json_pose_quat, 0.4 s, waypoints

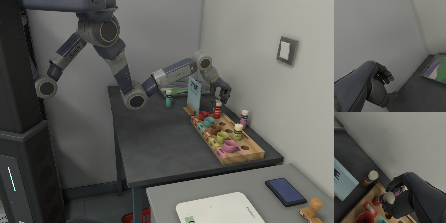R 423 -590 967, -4 -4 -100, 68 -74 0, 24, tips 16 27 124, 24 66 125, 6 65 125, -10 43 56, -22 42 51. L 567 -43 1111, 41 -21 -89, -91 -3 -41, 28, tips 15 -25 125, 21 -68 126, 4 -68 125, -12 -69 121, -27 -71 109. Base. Camera -696 -636 1451, 87 22 -44, 26 -97 3
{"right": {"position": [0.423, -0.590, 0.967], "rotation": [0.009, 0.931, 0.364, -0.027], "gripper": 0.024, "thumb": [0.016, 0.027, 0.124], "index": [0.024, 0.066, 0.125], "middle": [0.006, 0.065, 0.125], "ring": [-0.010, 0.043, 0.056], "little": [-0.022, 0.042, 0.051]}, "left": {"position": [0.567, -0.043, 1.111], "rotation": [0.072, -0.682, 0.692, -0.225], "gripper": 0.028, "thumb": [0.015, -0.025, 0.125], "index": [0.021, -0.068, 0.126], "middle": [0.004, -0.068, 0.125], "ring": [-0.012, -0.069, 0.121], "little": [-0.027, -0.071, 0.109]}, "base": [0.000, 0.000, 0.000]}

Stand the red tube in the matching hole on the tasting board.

{"right": {"position": [0.423, -0.589, 0.956], "gripper": 0.009, "thumb": [0.017, 0.037, 0.122], "index": [0.023, 0.061, 0.124], "middle": [0.006, 0.060, 0.124]}, "left": {"thumb": [0.015, -0.025, 0.124], "index": [0.021, -0.069, 0.126]}}
